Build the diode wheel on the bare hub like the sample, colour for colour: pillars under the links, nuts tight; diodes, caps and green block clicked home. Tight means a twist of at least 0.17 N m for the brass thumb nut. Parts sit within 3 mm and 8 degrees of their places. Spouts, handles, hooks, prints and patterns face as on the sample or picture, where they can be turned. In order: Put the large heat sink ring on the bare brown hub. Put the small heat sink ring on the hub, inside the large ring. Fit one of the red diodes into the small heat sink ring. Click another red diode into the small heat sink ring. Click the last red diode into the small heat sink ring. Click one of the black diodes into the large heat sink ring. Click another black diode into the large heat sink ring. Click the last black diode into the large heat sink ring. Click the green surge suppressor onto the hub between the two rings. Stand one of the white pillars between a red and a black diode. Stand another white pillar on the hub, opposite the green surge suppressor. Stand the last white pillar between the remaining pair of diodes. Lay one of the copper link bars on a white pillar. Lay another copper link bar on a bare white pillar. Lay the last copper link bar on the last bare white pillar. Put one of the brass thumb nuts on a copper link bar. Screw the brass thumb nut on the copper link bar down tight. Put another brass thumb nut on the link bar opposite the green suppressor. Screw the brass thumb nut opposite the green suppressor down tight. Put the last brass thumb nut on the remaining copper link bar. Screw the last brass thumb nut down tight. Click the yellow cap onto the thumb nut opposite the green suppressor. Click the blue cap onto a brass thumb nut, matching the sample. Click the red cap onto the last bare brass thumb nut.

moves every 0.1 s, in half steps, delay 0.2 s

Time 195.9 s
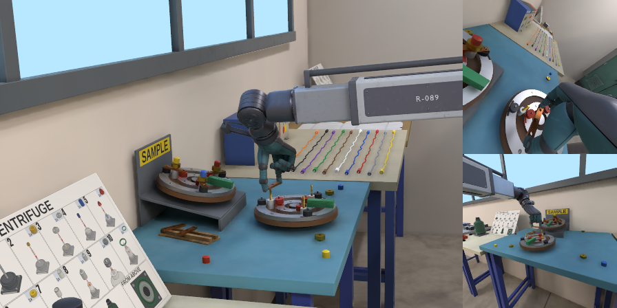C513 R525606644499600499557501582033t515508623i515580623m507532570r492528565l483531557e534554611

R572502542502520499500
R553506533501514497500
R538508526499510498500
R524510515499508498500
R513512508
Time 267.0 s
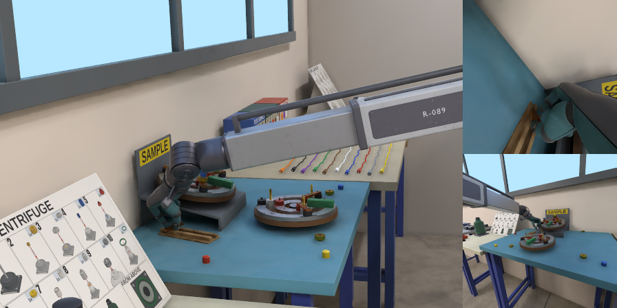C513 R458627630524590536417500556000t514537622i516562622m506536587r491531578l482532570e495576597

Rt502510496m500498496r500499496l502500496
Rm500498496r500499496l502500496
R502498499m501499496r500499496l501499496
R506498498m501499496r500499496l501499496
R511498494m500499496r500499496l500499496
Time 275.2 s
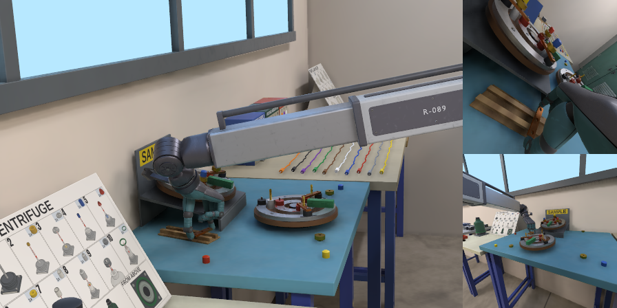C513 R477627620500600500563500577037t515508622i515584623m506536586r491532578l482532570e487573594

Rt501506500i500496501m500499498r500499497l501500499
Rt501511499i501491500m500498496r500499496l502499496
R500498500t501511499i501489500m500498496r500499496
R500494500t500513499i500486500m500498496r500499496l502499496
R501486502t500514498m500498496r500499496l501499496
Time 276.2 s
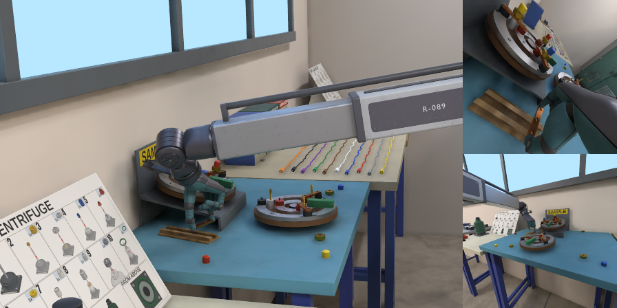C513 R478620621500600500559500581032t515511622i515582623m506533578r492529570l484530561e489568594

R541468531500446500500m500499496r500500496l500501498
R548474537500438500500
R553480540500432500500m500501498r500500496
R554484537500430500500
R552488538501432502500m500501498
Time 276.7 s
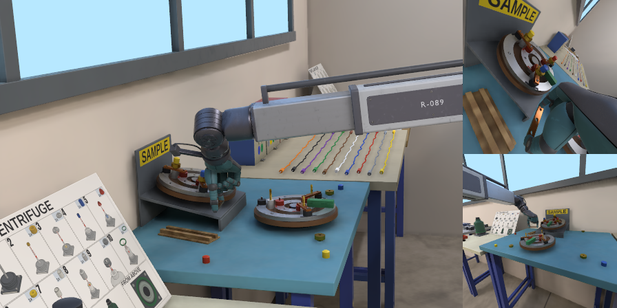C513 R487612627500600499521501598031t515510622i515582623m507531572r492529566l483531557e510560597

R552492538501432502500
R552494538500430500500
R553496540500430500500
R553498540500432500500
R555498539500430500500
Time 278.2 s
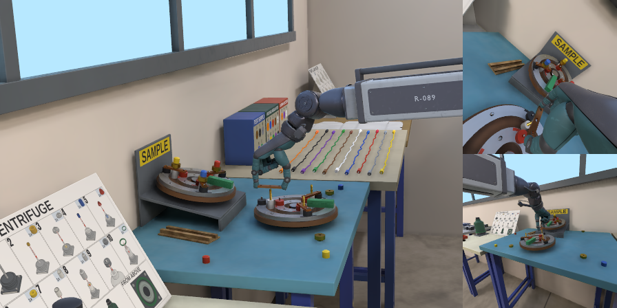C513 R520609650500600500404500529032t514510622i515582623m507533570r492529565l483531557e568556632

Rt502513498
R499500503
hold
hold
hold
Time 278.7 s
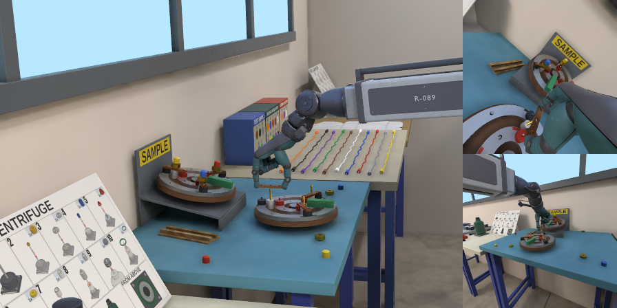C513 R520609651500600500404500529032t515510622i515582623m507533570r492529565l483531557e568556632

hold
hold
R498502501
hold
R498500501
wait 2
R498504501
R498506501
R500508500
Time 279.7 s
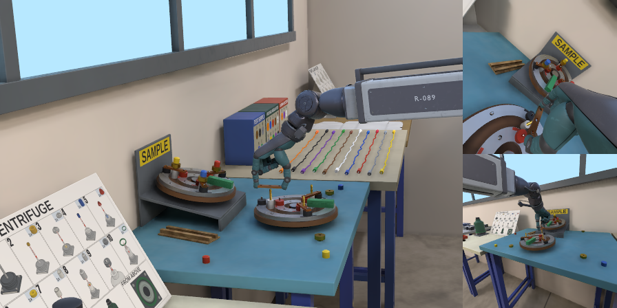C513 R520609651500600500404500529032t515510622i515582623m507533570r492529565l483531557e568556632

R500508500
R498510501
R498512501
R501514502
R501514502
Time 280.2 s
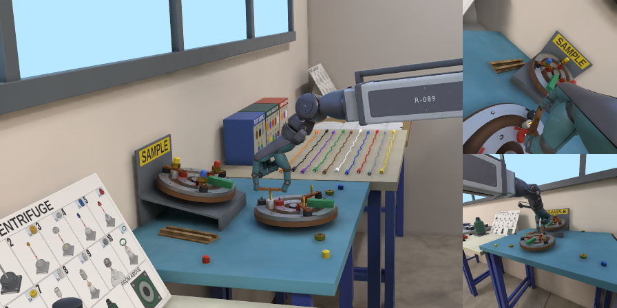C513 R520611650500600500404500529032t515510622i515582623m507533570r492529565l483531557e568558632

R498514501
R498516501
R498514501
R498508501
R498504501
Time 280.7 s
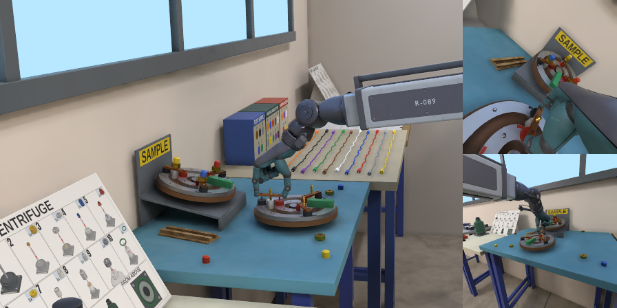C513 R520614650500600500404500529032t515510622i515582623m507533570r492529565l483531557e568561632

hold
R499502503
hold
hold
R500500500
hold
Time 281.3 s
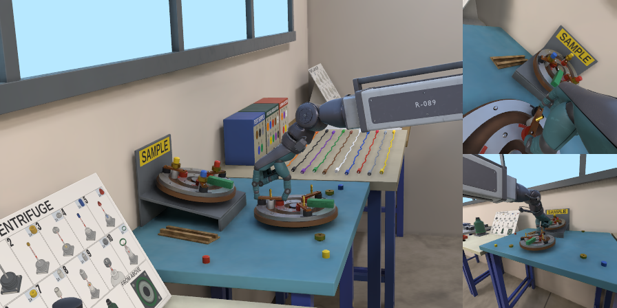C513 R520616651500600500404500529032t515510622i515582623m507533570r492529565l483531557e568562632

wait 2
Rt500506499i501493500r500500499
Rt501500500i500499500r500500499
Rt500499500i500501500r499500500
Rt500499500r499500500
Rt500499500r500500499
Rt500499500i500501500r500500499
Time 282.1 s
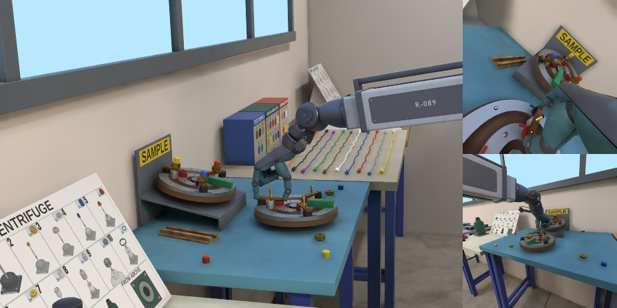C513 R520616650500600500404500529034t515509622i515584623m507533570r492529565l483531557e568562632

Rt500495500i500505500m500500501r500500501l500500501
Rt500493500i500508499m500501508r500500503l500500502
Rt500496499i500506499m500502509r499502509l500500509
Rt500499500i500502500m500502509l500499508
R498496501t500502500m499502508r500501506l499501508
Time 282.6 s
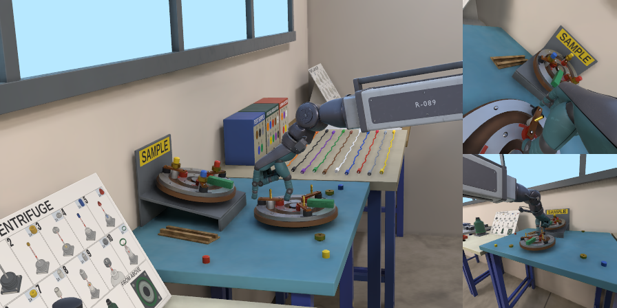C513 R520616650500600500404500529044t516503622i515590622m507533575r492529567l483531558e568562632

R499490503m499502507r500501503
R499482511498502501500m500502505r500501503l500502505
R499476523498504501500m500501503l500501502
R499474542498510501500l500501502
R495478563498514501500l500500502
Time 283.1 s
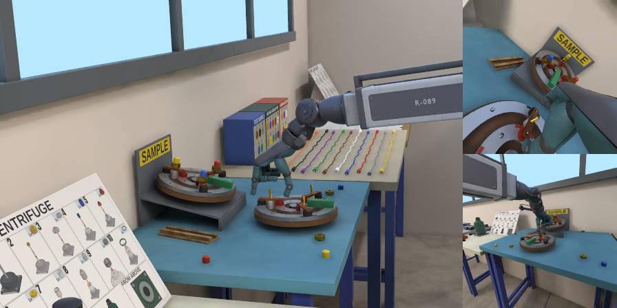C513 R520613652499600499404500530045t515504622i515591622m506536586r491531577l482532569e568560633

R487484584496520501500
R472490602494526502500
R454494605494530502500
R435500599497532503500
R423502582497530503500
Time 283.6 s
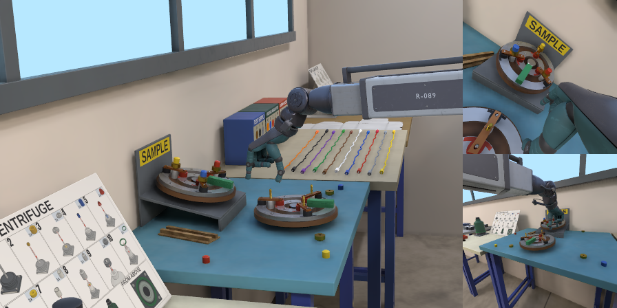C513 R517608670498600496410500544044t516504622i515591622m506536587r491531578l482532570e563556648

R422500559497526503500
R429500540499520503500
R442500527499516503500
R457500518501510502500
R471500509501506502500
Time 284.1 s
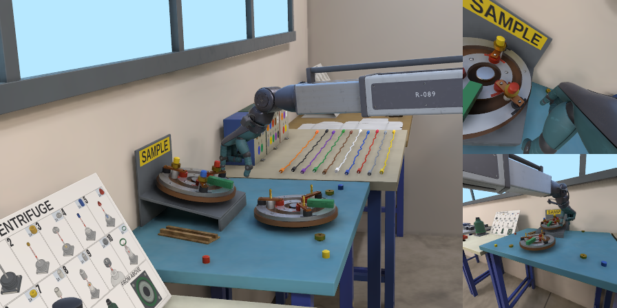C513 R496608690495600492425501566044t516504622i515591622m506536587r491531578l482532570e543557662

R484500503
R494500502
hold
hold
B501499500
B506494500
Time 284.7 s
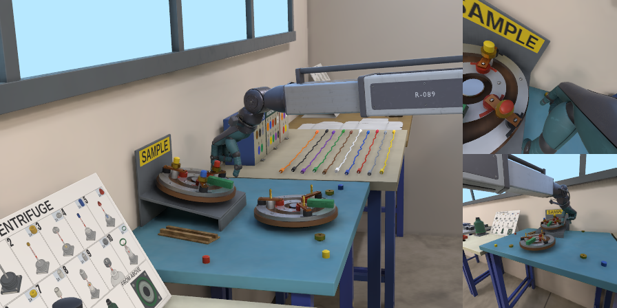C513 R491608692493599492428500569044t516504622i515591622m506536587r491531578l482532570e537557664

R498502501 B514487500
B518484500
B514488500
hold
hold
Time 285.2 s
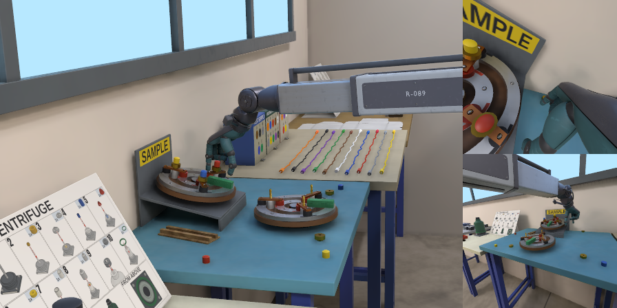C513 R486609699493599492428500569044t516504622i515591622m506536587r491531578l482532570e533557670

hold
hold
hold
R496502508500502500500i500498500
R492500513498506501500t500504500i500495501
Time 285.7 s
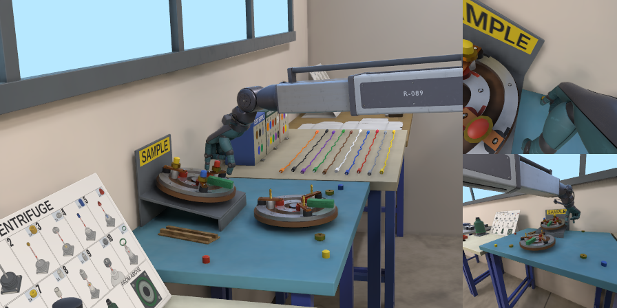C513 R486608699493599492428500569044t516504622i515591622m506536587r491531578l482532570e532557671

R484500522499512503500t499508500i499492501
R477500533499516503500t499510500i499491501
R471502545497522503500t500508500i500490501
R462504559496528506500t500506500i500490500
R454510572496534508500t500504500
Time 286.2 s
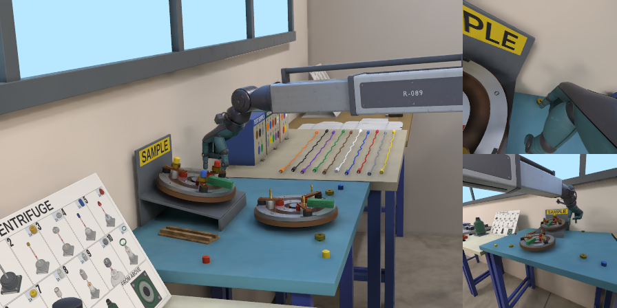C513 R482608705491599492435500576031t515513622i515581623m506536587r491531578l482532570e528557675

R449518577498538507500t500505500i500496500
R453526570497534505500t500501500i500498500
R464532552499528504500t501501499i501493499m500500499r500500499l501500499
R479534532501518504500t500497500i500500499m500500501r499500500l501500500
R488532516501510502500t500501500i500502500r499500500
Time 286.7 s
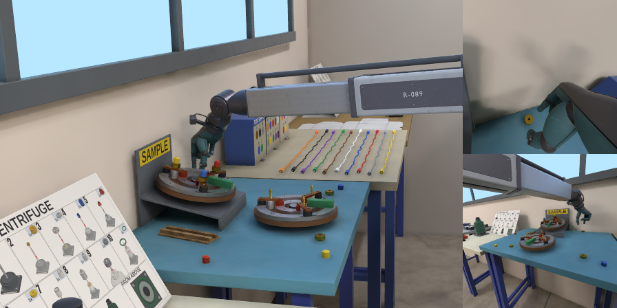C513 R470613724483598492462501592020t515519622i515572623m506536587r491531578l482532570e513561687

R494526508t500501500r500500501
R497518503t500508499i500495500m500500498r501500498l501500500
R500510500t501515497i501486498m500498496r501499496l501500497
R500506500t500501500i500502500m500500499r500500499l500501501
Rt499497501m500501501
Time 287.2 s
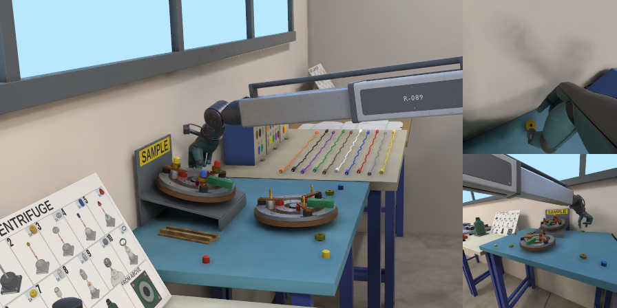C513 R467620728481598493468501595015t515523622i515569623m506536586r492531578l482532570e509568691

Rt499494501m500501502
hold
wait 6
R501498497
hold
R500500500
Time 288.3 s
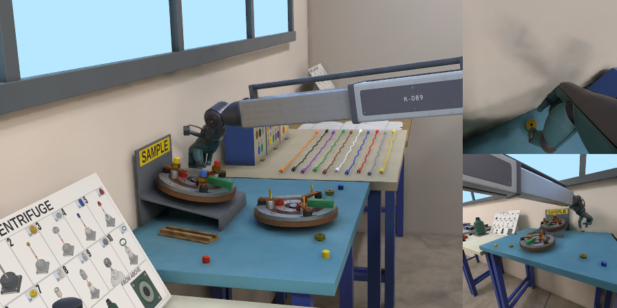C513 R467620728481598493468500595017t515522622i516573623m506536587r491532578l482532570e509569691

hold
R498502501
R500508500
R500516500501500502500
R500524500
R500528500
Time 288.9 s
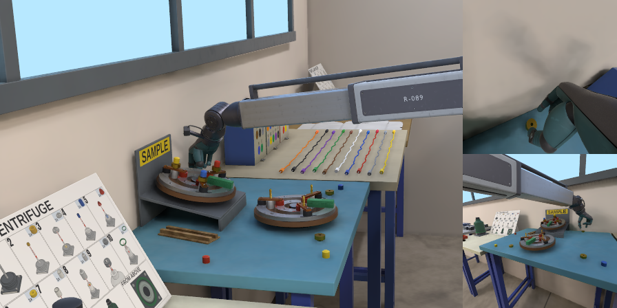C513 R468621727481598493468501595017t515522622i516573623m506536587r491532578l482532570e509570690

R500526500
R502522499
R500516500
R500508500
R499504498
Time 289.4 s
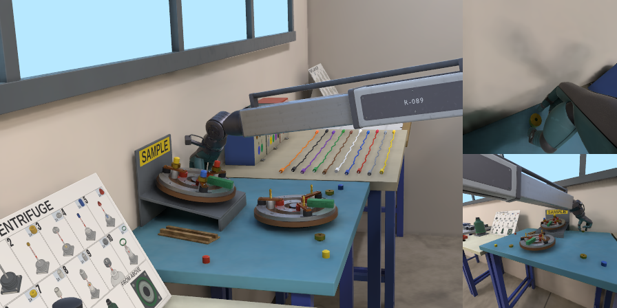C513 R468628727480598493468500595017t515522622i516573623m506536587r491532578l482532570e509576690

hold
R498502501t500500501
hold
Rt501501501
Rt501505500i500497500
hold
Rt500505500i499496500
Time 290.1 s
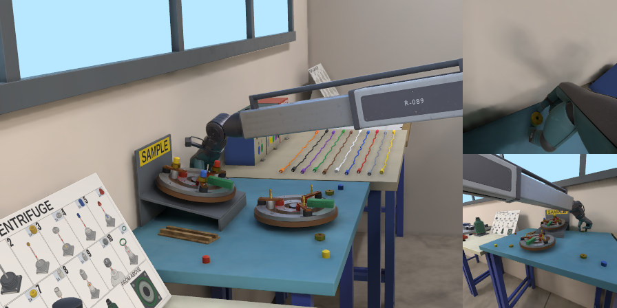C513 R468628727480598493468500595017t515523622i516573623m506536587r491532578l482532570e509576690

Rt500505500i500496500
Ri500495500
Rt500505500i501495500
Rt500505499i501495499
Rt500504499
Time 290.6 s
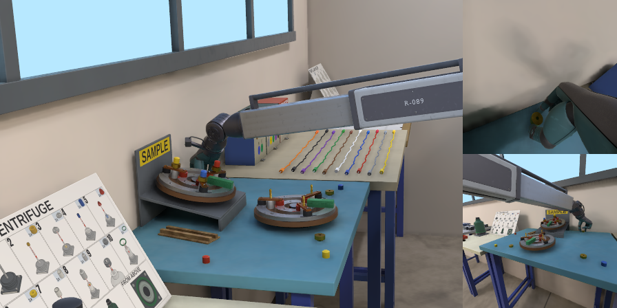C513 R468628727480598493468500595008t515528622i515566623m506536587r491532578l482532570e509576690

Rt501511496i501490498m500499497r500499497l501499498
Rt501517494i502484496m500498496r500499496l502499496
Rt501519493i502482495m500498496r500499496
Rt501517494m500498496r500499496l502500496
R500500500m500498496r500499496l501499496
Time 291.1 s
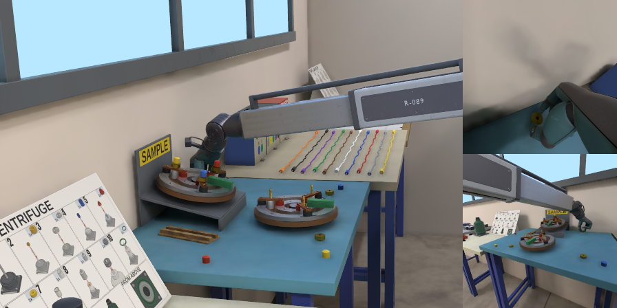C513 R468629727480598493468500595004t516530622i516564622m506535584r491531575l482531567e509577690

Rm500499496r500499496l501499496
R500496500t500514495i502485496m501499496r500499496l501499496
R500490500t500508497i502491498m501499496r500499496l501500496
R500482500500498500500t500507498i501493499m500499496r500499496
R501474497500496500500m500499496r500499496
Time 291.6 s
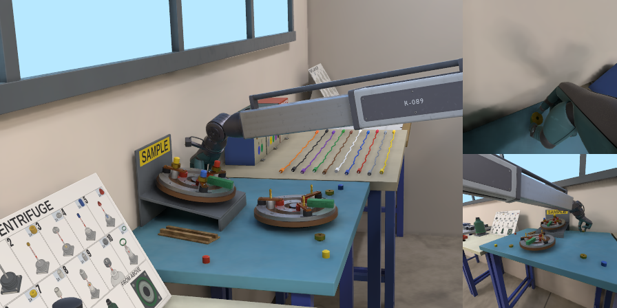C513 R468628727480598493468500595003t516530622i515564622m507533578r492529570l483530561e509576690

R510464492500490500500m500500496r500500496l500501499
R518460486500482500500
R530462476500468500500
R539468471500458500500
R549476463500450500500t500510497i501491498m500500499r500500497
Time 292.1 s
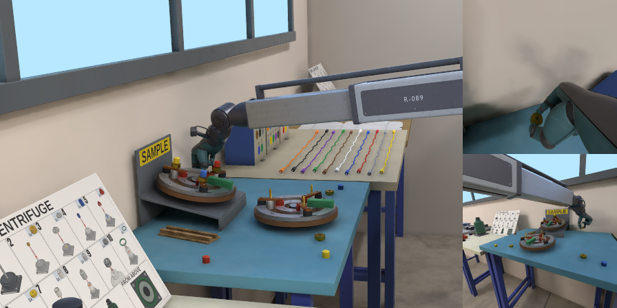C513 R471620725481598491458500591004t515529622i516564622m507532572r492529566l483531558e513570690

R552482458500444500500t501512497i502489498m500500498l501500500
R551488462498448501500t501514496i502487497
R542494467498454501500t501515495i502485496
R534498474498462501500t501517494i502484496
R525500479497470499500i503483496
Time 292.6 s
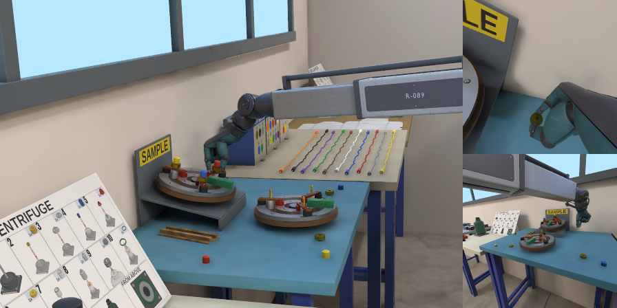C513 R484614714487598484421499562003t515530622i516564622m507532570r492529565l483531557e531564690

R517502486499482498500
R510500492500490500500t501515495i502486497
R505500496498494501500t500510497i500493498m500500499
Rt501508498i500495499
Rm500500501
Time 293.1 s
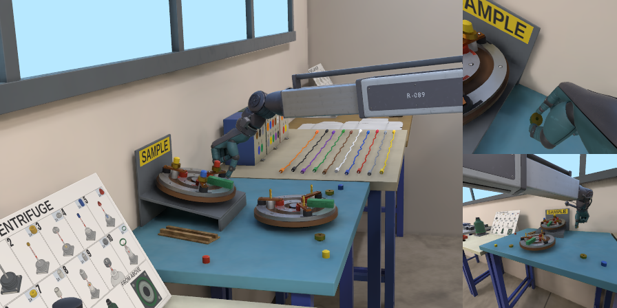C513 R489614710490598482411499545003t515529622i516562622m507532570r492529564l483531557e538564692

hold
Rl500500501 B499501500
B493505500
B481511500
B468519500
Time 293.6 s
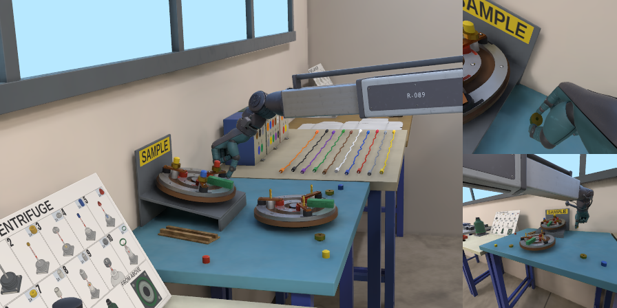C513 R490614710490598481410500544004t516529622i516563622m507532571r492529564l483531557e539564692

B459525499
B455528499
B455527500
B461524500
B469519499
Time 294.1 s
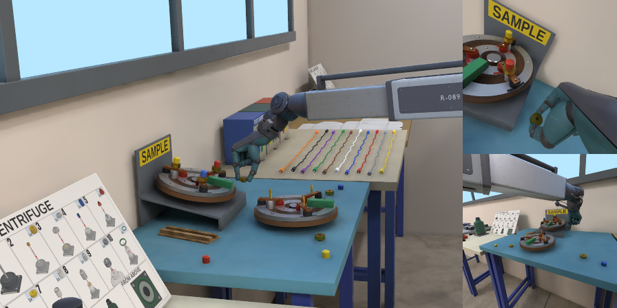C513 R506614693490598481410499544004t516529622i516563622m507532571r492529564l483531557e553564677

B481512499
hold
hold
hold
hold
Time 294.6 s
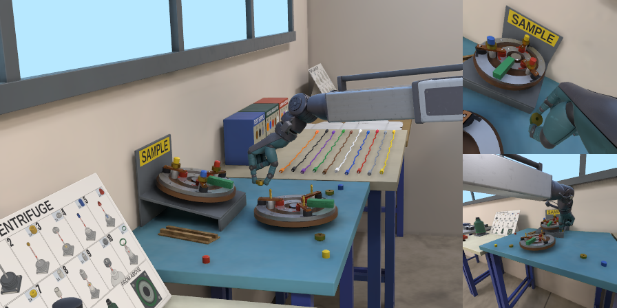C513 R515614683490598482410499544004t516529622i516563622m507532571r492529564l483531557e563564666

hold
hold
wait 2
R500498500
R500494500
R500490500
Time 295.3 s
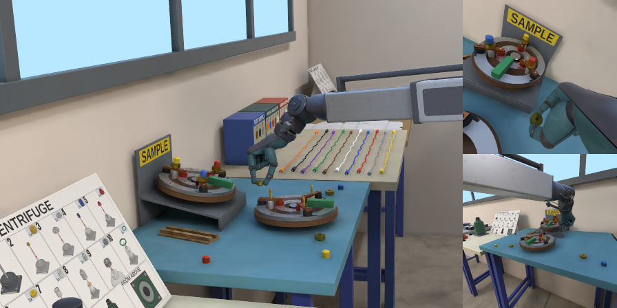C513 R515614683490598481410499544004t516529622i516563622m507532571r492529564l483531557e564564666

R503482497500498500500
R508474491500492500500
R521470481500484500500
R534470470500474500500
R552476458500464500500
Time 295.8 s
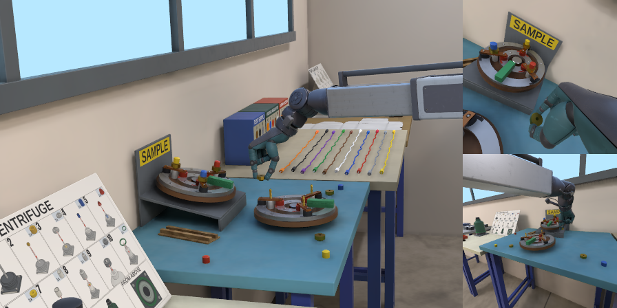C513 R516609682491598481409499541004t516529622i516563622m507532571r492529564l483531557e565560665

R563484448500454500500t500511496i501492498
R573490439499446498500t500513496i501490498
R576494435499444498500t501514495i502488497m500500499
R569500442497450499500t501515495i502485496
R555502450497458499500t501516495i502483496l501500500
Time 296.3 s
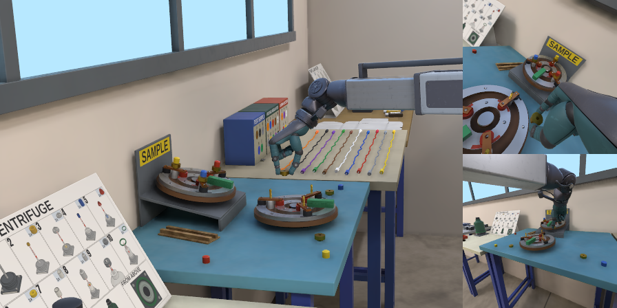C513 R533604668499598480400499502003t515530622i515564622m507532571r492529564l483531557e576555663

R541506464497466499500t502517494i503482495
R532510475497476499500
R518512486499486498500
R508510491499492498500t501514495i502486496
R503508497t500509497i501492498
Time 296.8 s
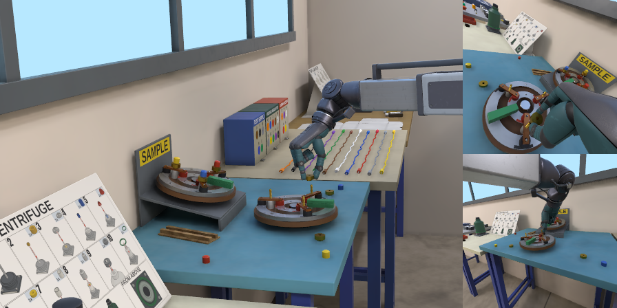C513 R546605658505598480404499471002t516530622i516563622m507532570r492529564l483531556e585556660

R500506500t500507498i501493499
Rl501500501
Rm500500501
hold
R500500500
